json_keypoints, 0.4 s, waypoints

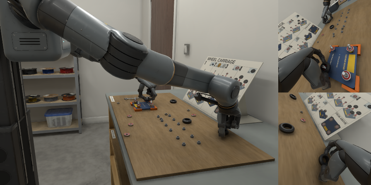R 698 -188 910, 0 0 -100, 77 63 0, 18, tips 17 22 107, 26 70 108, 6 43 69, -13 40 61. L 502 246 935, 0 0 -100, -77 64 0, 20, tips 17 -21 108, 26 -71 110, 6 -45 63, -14 -43 57. Base. Camera 243 -835 1243, 19 95 -23, 98 -19 0
{"right": {"points": [697.5, -187.3, 1029.9, 682.8, -199.8, 909.9, 712.6, -175.4, 909.9], "thumb": [16.8, 21.8, 107.2], "index": [26.1, 70.1, 108.1], "middle": [5.6, 43.4, 69.0], "ring": [-13.2, 40.1, 61.0]}, "left": {"points": [502.2, 245.2, 1054.8, 487.1, 258.5, 934.8, 517.7, 232.7, 934.8], "thumb": [16.7, -21.3, 108.0], "index": [26.1, -70.5, 109.7], "middle": [5.6, -45.2, 63.3], "ring": [-13.6, -43.1, 56.7]}, "base": [0.0, 0.0, 0.000]}

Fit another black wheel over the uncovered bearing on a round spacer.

{"right": {"points": [695.3, -182.4, 1062.9, 686.5, -190.1, 942.9, 704.6, -175.3, 942.9], "thumb": [18.3, 30.0, 105.2], "index": [26.1, 61.5, 105.2], "middle": [5.6, 43.4, 65.1], "ring": [-13.2, 41.1, 57.1]}, "left": {"points": [502.3, 245.3, 1052.6, 485.2, 260.2, 932.6, 520.0, 231.0, 932.6], "thumb": [16.9, -17.8, 108.2], "index": [26.2, -73.3, 110.0], "middle": [5.6, -45.3, 63.3], "ring": [-13.5, -43.2, 56.7]}}
